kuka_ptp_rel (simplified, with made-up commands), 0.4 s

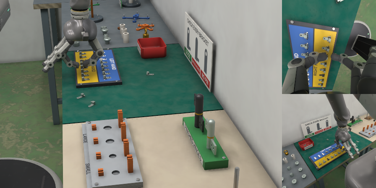R joints -41 42 -52 134 50 42 99, 416 -43 826, -5 -1 -100, -98 -18 5, 10, tips 0 -18 158, 30 123 159, 0 15 160, -30 119 162. Torso joints 758. Camera 521 -1571 1446, 6 90 -43, 100 -8 -2

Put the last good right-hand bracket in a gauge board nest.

PTP_REL {A1 16.26, A2 0.01, A3 3.98, A4 -3.70, A5 -3.58, A6 -2.52, A7 -22.19}
GRIP(10.4)
SET_index({index_x 0.0, index_y 2.1, index_z -2.0})
